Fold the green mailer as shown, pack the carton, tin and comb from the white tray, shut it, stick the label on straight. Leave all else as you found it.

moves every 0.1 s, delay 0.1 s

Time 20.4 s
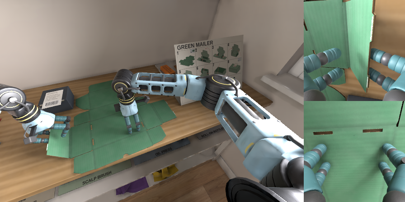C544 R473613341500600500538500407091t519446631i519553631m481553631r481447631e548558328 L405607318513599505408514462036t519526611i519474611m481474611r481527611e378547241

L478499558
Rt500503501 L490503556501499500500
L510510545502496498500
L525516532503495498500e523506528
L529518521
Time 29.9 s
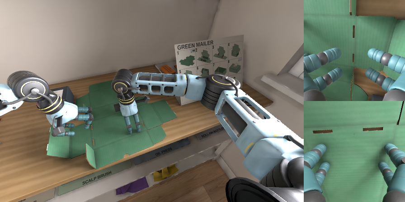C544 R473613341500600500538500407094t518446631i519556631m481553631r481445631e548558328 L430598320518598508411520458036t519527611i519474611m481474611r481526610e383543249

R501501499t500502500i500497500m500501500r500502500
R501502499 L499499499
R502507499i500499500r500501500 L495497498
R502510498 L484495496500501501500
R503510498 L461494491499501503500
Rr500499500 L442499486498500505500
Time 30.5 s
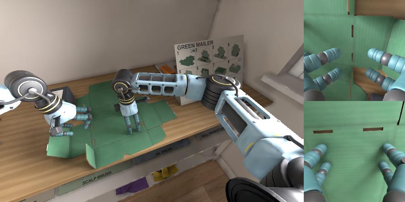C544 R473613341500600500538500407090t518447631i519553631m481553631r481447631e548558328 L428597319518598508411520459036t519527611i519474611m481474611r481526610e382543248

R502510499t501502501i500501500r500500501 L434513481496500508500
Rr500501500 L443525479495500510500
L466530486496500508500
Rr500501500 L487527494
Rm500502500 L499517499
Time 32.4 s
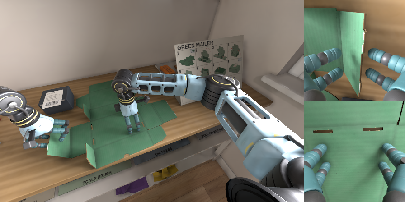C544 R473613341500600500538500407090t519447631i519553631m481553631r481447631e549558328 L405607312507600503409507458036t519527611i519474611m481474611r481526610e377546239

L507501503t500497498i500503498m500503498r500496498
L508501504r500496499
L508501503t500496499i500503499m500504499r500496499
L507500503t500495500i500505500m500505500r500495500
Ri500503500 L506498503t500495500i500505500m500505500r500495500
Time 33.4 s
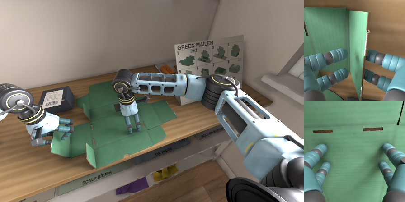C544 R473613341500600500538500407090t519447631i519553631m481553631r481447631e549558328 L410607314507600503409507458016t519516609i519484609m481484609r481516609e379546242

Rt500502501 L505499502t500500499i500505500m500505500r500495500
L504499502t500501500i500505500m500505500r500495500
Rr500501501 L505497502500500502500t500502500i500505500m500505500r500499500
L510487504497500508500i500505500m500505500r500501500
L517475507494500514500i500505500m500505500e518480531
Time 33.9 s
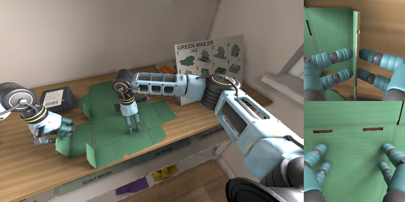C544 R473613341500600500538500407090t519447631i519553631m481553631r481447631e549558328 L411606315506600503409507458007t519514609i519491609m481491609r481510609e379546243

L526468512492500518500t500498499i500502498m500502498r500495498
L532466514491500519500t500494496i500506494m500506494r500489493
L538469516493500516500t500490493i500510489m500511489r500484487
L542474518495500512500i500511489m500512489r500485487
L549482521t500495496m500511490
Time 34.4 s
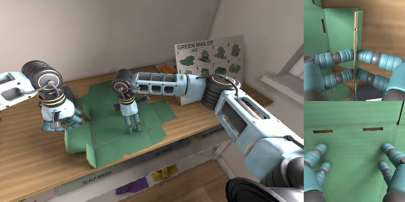C544 R473613341500600500538500407090t519447631i519553631m481553631r481447631e549558328 L420594319484599493411483459000t519510606i519495607m481495607r481509608e389537258

Rr500501500 L553488523499500502500r500486489
L542495518t500495497m500512489
L525499511i500512488m500512487
L510502504m500513486r500485490
Ri500504500
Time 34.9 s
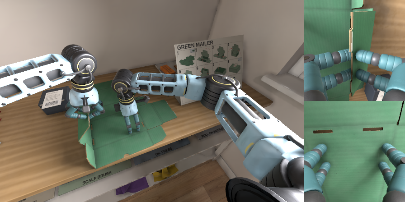C544 R473613341500600500538500407090t519447631i519553631m481553631r481447631e548558328 L437588327478597490412476459000t519509605i519494609m481494609r481510608e404534271

Rt500503500
hold
R501500500 Lt500496498i500513486m500514485
hold
hold
Rt500502501 Lt500496499r500486491
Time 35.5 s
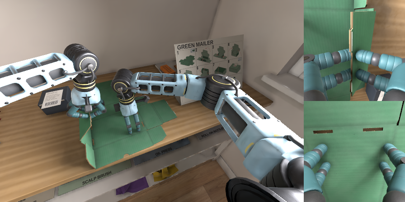C544 R473613341500600500538500407092t519448631i519556631m481554631r481447631e548558328 L438588327478597490412476459000t519510605i519494609m481494609r481510607e405534271

Rt500501501i500500499
Ri500499500m500499500
Rt500500501i500498500r500499500
Rt500499500i500498500
R500500500i500498500m500499500 Li500513485m500514484r500486492
hold
Rt500499499
hold
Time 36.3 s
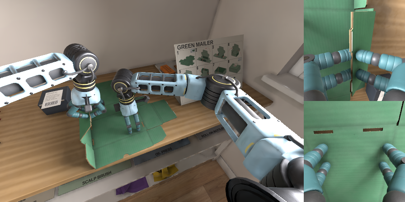C544 R473613341500600500538500407090t519448632i519554631m481554631r481447631e548558328 L438588327478597490412476459000t519510606i519494609m481494609r481510608e404534271

Rt500495499i500504500m500504500r500496500 L499504499t500497500i500511488m500512487r500489494
R501500499t500495500 L493502497501501497500t500499500i500505496m500505495r500496498
Ri500503500 L486501493502500496500t500501500i500499500m500499500r500501500
L476501489503500492500t500503500i500497500m500497500r500503500
L468501485505500489500t500505500i500495500m500495500r500505500
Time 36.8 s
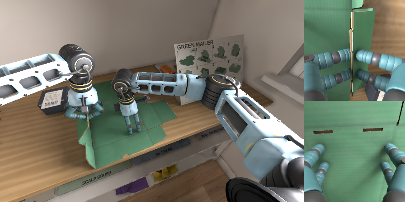C544 R473613340500600500538500407099t519443631i519557631m481557631r481443631e548558328 L435588326480598491412478459002t519510606i519493609m481493609r481511608e402534269

L463504483506500487500t500515504i500481500m500481500r500515502
R500499499 L462507482506500487500t500524515i500470511m500470511r500527514
R501495498 L465511483505500489500t500529523i500465522m500465522r500533523
R501491499 L470512485503500492500t500523519i500475519m500475519r500525519
R502491499 L480510489502500495500
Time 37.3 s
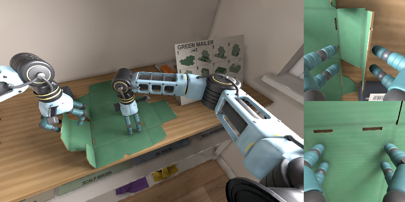C544 R473612340500600500538500407099t519442631i519557631m481557631r481443631e549558328 L421591319497600499409497458062t519540625i519461625m481461625r481540625e387538254

Lt500505503i500494503m500494503
Lt500502501
R501499499 L500500499
hold
hold
hold
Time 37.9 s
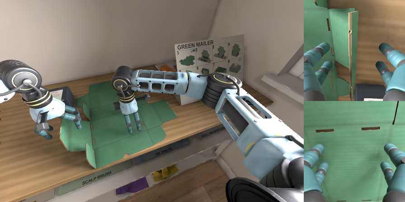C544 R473610340500600500538500407099t519442631i519557631m481557631r481443631e549557328 L417593317500600500409500458081t519549631i519452631m481451631r481549631e383540249

hold
R502500499
L500499498
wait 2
L501500499
hold
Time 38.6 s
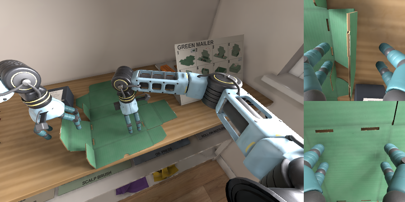C544 R473610340500600500538500407099t519442631i519557631m481557631r481443631e549557328 L417593317500600500409500458081t519549631i519452631m481451631r481549631e383540248

hold
R505488510500505500500t500511500i500489500m500489500r500510500 L504474501500508500500
R509479520499510501500t500512500i500488500m500488500r500512500 L509451504500516500500
R511479524498520501500t500511500i500488499m500489500r500511500 L517449508500528500500
R511488522497529501500t500511491i500488490m500489491r500511492 L525465512500537500500
R510496520496535502500t500513485i500486485m500487486r500512486 L531484517500543500500
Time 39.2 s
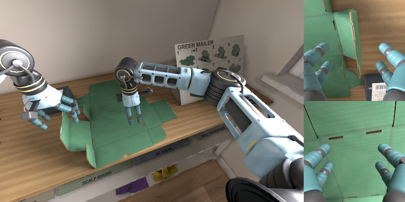C544 R476605346499600498524499403075t519455631i519546631m481546631r481454631e550555328 L420580319500600501403500478081t519549631i519452631m481451631r481549631e385536251

R509500519496538502500t500515483i500485483m500484483r500516483 L534496520500545500500
R509502519496539502500t500512487i500488487m500487486r500513486 L534507520500546500500
R509502519496539502500t500501500i500497499m500497499r500503499 L531516518500546500500
R509501518496538502500t500508496i500486494m500486494r500514494 L526526516501547500500
R509501518496538502500t500502499i500497499m500497499r500503499 L522534515501547500500
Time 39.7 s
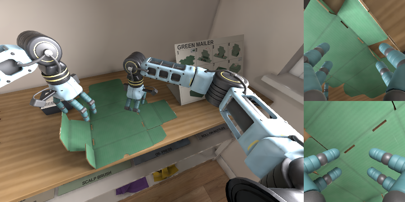C544 R479605355494600493469492405042t519471615i519529615m481529615r481470616e552556328 L433581327500600499409501542081t519549631i519452631m481451631r481549631e393536262

R509502518496538502500t500510493i500486492m500486492r500514492 L519539513501547500500
R509502518495538502500t500498498i500504498m500503497r500497497 L517542512501545500500
R508503518495538502500 L515550510501536500500e512521512
R508504519496537502500i500507501 L512557508501525500500e511521510
R507507524497531501500t500498501m500504501 L508552504501514500500e507520507
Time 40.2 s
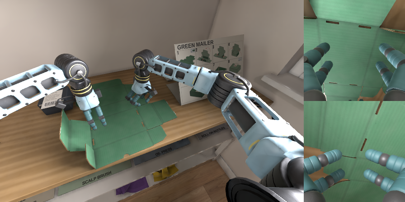C544 R482606363487599491424485436034t519474610i519524610m481524610r481476611e555557328 L441599333500600499451501587081t519549631i519452631m481451631r481549631e399543268

R507511530498523501500 L504541501e505518504
R505514534499513500500 L501530499
R503516532 L499522499
R502512522 L499514499
R501506511
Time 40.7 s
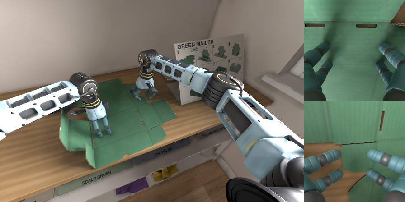C544 R484611376484598492411482459037t519473611i519526611m481526611r481474611e550558328 L442613335500600500459500591081t519548631i519451630m481451631r481548631e401549270

Li500500501
L499509499
Lt500501500m500500501
Lr500500501
hold
R499500500
R498500501 Li500499501
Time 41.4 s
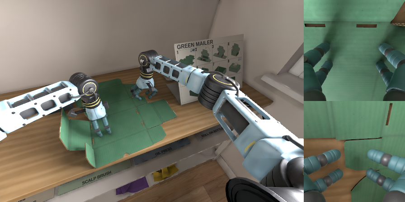C544 R484612378485599493411483459037t519473611i519526611m481527611r481474611e547558328 L442613335501600500459500591080t519548631i519452631m481451631r481549631e401550271

hold
hold
Li500499501
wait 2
R498507500 Lt500502500r500500501
R497514499
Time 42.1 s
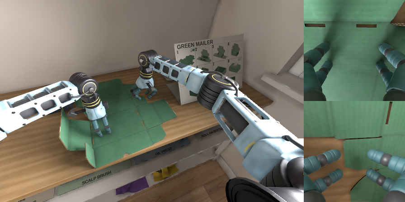C544 R484612378485599493411483458037t519473611i519526611m481527611r481474611e546558328 L442612335501600500459501591080t519548631i519452631m481451631r481549631e401550271

R497516499
R497512499
R496507498
R494503498
R493501497
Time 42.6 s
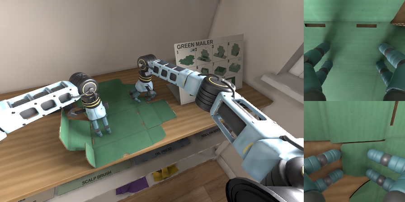C544 R482617378485599493411483458037t519474611i519526611m481527611r481474611e545560328 L442612335501600500459500591081t519548631i519452631m481451631r481549631e401549271

R494501497
R495498498 Li500498501
R495495498
R495490498
R495485498
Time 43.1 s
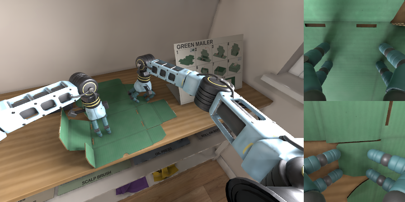C544 R481616377485599493410483459037t519473611i519526611m481527611r481473612e543560328 L442612335500600500459500591081t519548631i519452631m481451631r481549631e401549271

R492480497t500501499
R488476495
R482474492
R476473489 Li500498500
R469478486 Lt500503499
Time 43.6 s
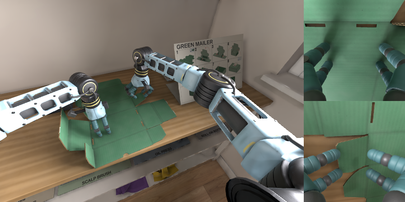C544 R478607376485599493410483459037t519473612i519526611m481527611r481472612e542556328 L441612335500600500458500591081t519548631i519452631m481451631r481549631e400549271

R463484483r500502498
R460493482499500503500t500501499
R459503481498500505500 Lt500499500m500499499
R462514483497500506500
R467523485497500506500t500497503r500497503 Lt500498501i500497500
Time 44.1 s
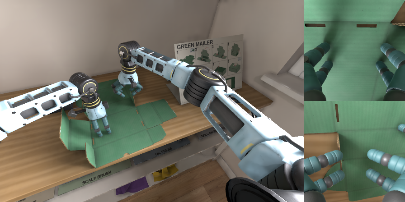C544 R464600370483598493411481459033t519477608i519526611m481527611r481477608e534552327 L442613336501600500459500591083t519550630i519452631m481451631r481549631e401550272

R475530488497500506500t500495504
R482534492497500506500t500493505r500494505 Lm500500501
R490532496497500506500t500492504r500494504 Lr500500499
R493523497498500505500t500496502r500498501 Lr500501500
R497514497 Lt500499500i500498501m500501500
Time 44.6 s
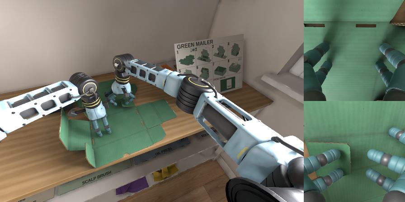C544 R455611365476596488413473460038t519472612i519526611m481527611r481473611e528558324 L442612335500600500459500591082t519549631i519451631m481450631r481548631e401549271

R502503496 Lr500501500
R513486487501500499500
R527474476501500498500
R544476466501500496500t500499500 Lm500502501
R557488460501500496500t500500499
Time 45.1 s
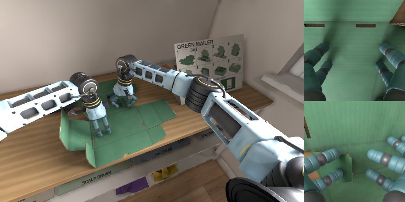C544 R460608360475596489413473460039t519472613i519526611m481527611r481473611e536559326 L442612335500600500459500591082t519549631i519451631m481451631r481548631e401549271

R565499458501500495500t500501499 Lr500502500
R567504458501500495500t500501499
R568506457501499495500t500501499
R568507457500499495500 Li500499500
R565511455
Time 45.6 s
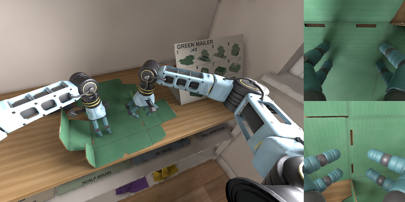C544 R487608344480598493411479459037t519473611i519526611m481527611r481473611e567560326 L442612335500600500459500591082t519549631i519451631m481451631r481548631e401549271

R559516455499500496500e557495472 Lt500498501
R540520466
R520521480
R505517493
R499512497
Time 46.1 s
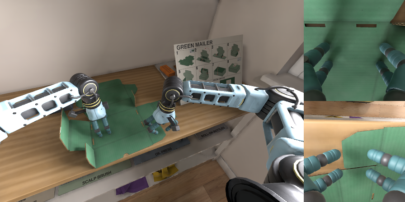C544 R505615330484598493411482459037t519473611i519526611m481527611r481473611e588560317 L442613335500600500459500591082t519549631i519451631m481451631r481549631e401550271

R496507498
R494503497
R493501497 Lm500502500
R493501497
R495498498 Lt500497500
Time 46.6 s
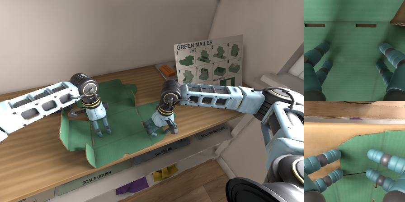C544 R504617329485599493410483459037t519474611i519526611m481527611r481474611e587562318 L442613335500600500459500591082t519549631i519451631m481451631r481549631e401550271

R496494499
R496490499
R495485498 Li500499501
R492480497r500501499 Lt499497501m500502501
R488476495
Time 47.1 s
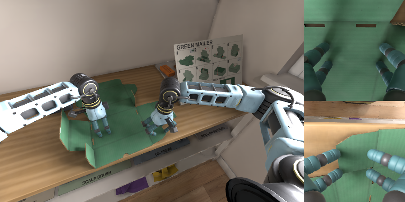C544 R503614329485599493410483459038t519473612i519526611m481527611r481473612e586561318 L441613335500600500459500591082t519549631i519451631m481451631r481549631e400550271

R482474493t500501499
R476474490t500502499i500497499m500497499r500504499
R469478487t500504499i500495498m500495498r500506498
R464484485500499501500 Lm500502501
R460493483499499503500 Lt500498500
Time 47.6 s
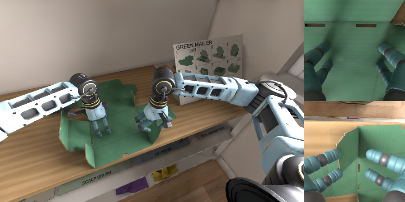C544 R495603326485599493410484459033t519474611i519523609m481524610r481474611e579559322 L441613335500600500459500591080t518548632i519451631m481451631r481549631e400550271

R459503483498499505500t500503499m500498498r500505498
R462514484497500506500t500500501m500499500r500502500
R467522486497500506500t500496502i500501501m500501500r500498502 Lt501498500r500500501
R474528489497500506500i500502501m500502501r500496503 Lm500502500
R481532492497500507500t500493503i500503501m500503501r500494503
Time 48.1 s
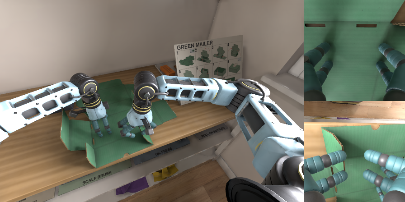C544 R481604319480598491411478459024t519482607i519522609m481522609r481482607e568561326 L442613336501600500459501591080t518548631i519452631m481452632r481549631e401550272

R489531496t500499501i500496499m500496499r500499501 Li500498500
R494523497498500505500t500497501i500504501m500504501r500494502 Lt500499500m500502500
Rr500495502 Li500499500
R500504499t500495502m500505502e503497500
R503491501501500498500t500498501e500492502 Lt500501500
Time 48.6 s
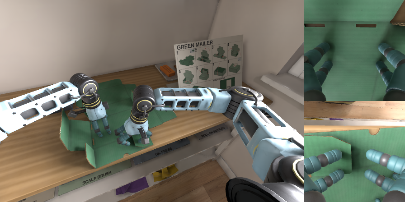C544 R477614317474596488413471460035t519475610i519525610m481525610r481475610e567567325 L442613335500600500459500591080t519547631i519451631m481451631r481549631e401550271

R506480504503500495500e497487504
R512476510505500491500e495483505
R519477517507500487500
R533487529512500485500
R543497536517501485500r500500501
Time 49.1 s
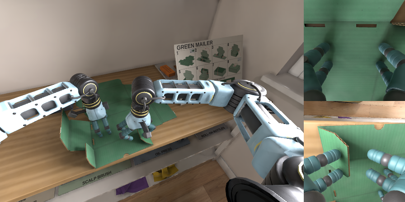C544 R482607321484599494411483459037t519474611i519526610m481527611r481473611e566561326 L442613335500600500459500591081t519548631i519451631m481451631r481549631e401550271

R536502529515501489500r500500501
R521502517r500500499 Lt500501500i500499501
Rr500500499
hold
hold
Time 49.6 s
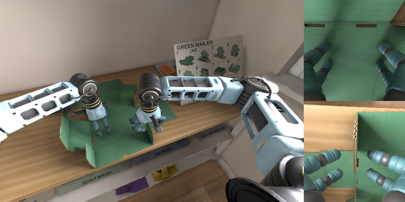C544 R493607330495599509409499458037t519474611i519526610m481527611r481474611e571558326 L442613335500600500459500591081t519548631i519451631m481451631r481549631e401550271

hold
hold
Lt500501500
R499501500
hold
Lr500499500
Lt500502500
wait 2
Rt500503498i500496498m500497498r500504498
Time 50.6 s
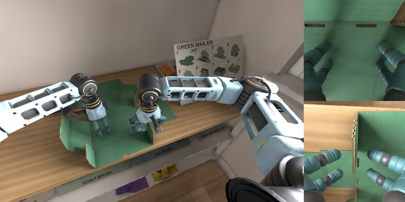C544 R493607330496599509409500458037t519474611i519526610m481527611r481474611e571558326 L442613335500600500459500591081t519548631i519451631m481451631r481549631e401550271

hold
Rt500504499i500496499r500504499
Rt500505500i500495500m500497499r500505500 Lr500499501
Rt500505500i500495500m500495500r500505500 Lt499502499
Rt500505500i500495500m500495500r500505500
Rt500505500i500495500m500495500r500505500 Lm500501501
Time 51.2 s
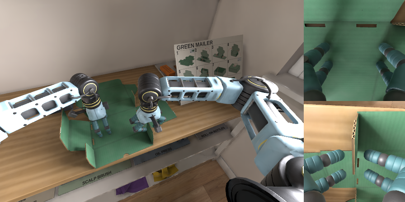C544 R493607330496599509409500458024t519480609i519520609m481522609r481480609e571558326 L442613335500600500459500591081t519548631i519452631m481452631r481549631e401550271

Rt500505500i500495500m500495500r500505500 Lt500502500
Rt500505500i500495500m500495500r500505500
Rt500505500i500495500m500495500r500505500 Lr500499501
Rt500505500i500495500m500495500r500505500
Rt500505500i500495500m500495500r500505500
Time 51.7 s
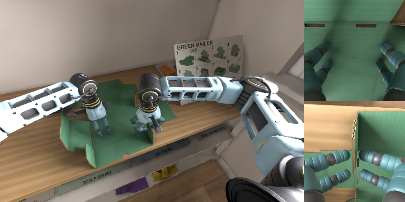C544 R493607330496599509409500458010t519487609i519513609m481515609r481487609e571558326 L442613335501600500459500591083t518550631i519451631m481451631r481549631e401550271

Rt500505500i500495500m500495500r500505500 Lt501499500
Rt500505500i500495500m500495500r500505500
R498499503t500500499i500501500m500495500r500505500
R495497507i500501500m500495500 Lm500502500
R492495513t500504497i500494496m500496497r500504497 Lt500499500
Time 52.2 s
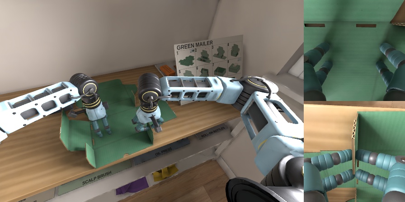C544 R493607330496600509409500458000t519493610i519509610m481508609r481494609e571558326 L442613335501600500459500591082t519550631i519451631m481451631r481549631e401550271

R489494520t500510493i500485489m500488489r500511489
R486497525t500514489i500480481m500482481r500518481
R485500528499500499500t500514488i500479479m500482480r500518480
R484505529498500499500m500483482
R485510528498500499500r500517482 Lr500498500
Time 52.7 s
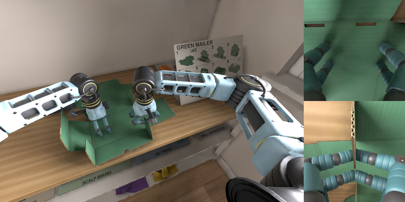C544 R488605338496600508409500458000t519495608i519507608m481505607r481496607e566557327 L442613335500600499458501591081t519549631i519452631m481453631r481550631e401550271

R486516526 Lt499500501m500499500r500497500
R488519522499500499500
R491520517499500499500 Lt499499501i500497500
R494518512 Lm500498500r500496500
R496514508
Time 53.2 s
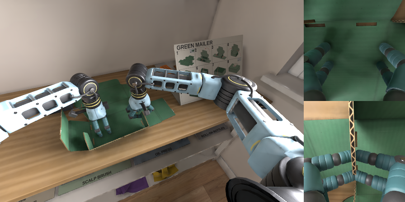C544 R483610348498600505409500458000t519495607i519507608m481505607r481496607e558559328 L442613336500600499458501591081t519549631i519452631m481453631r481550631e401550272

R498510504 Lm500498500
hold
hold
Lm500498501r500496501
Lt500501500
